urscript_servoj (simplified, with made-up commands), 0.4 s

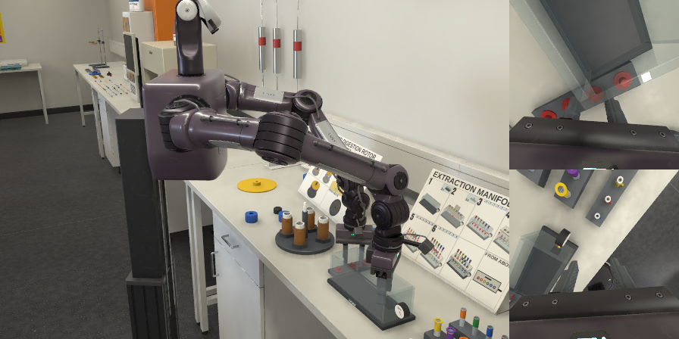R joints 98 40 -125 76 -62 13 -31, 556 -304 142, 0 0 -100, -37 -93 0, 53. L joints 83 3 -128 64 -52 9 -118, 520 43 29, 0 0 -100, -100 7 0, 34. Torso joints 929. Base. Camera 355 -1365 810, -9 94 -32, 100 9 -2
right: servoj([1.7094, 0.6955, -2.1786, 1.3272, -1.0870, 0.2231, -0.5395])
right: rq_move(133)
left: servoj([1.4532, 0.0568, -2.2305, 1.1116, -0.9109, 0.1636, -2.0579])
left: rq_move(175)
set_torso([0.929])
set_base([0.000, 0.000, 0.0000])

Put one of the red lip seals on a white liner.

left: servoj([1.4525, 0.0561, -2.2311, 1.1098, -0.9114, 0.1650, -2.0585])
left: rq_move(254)
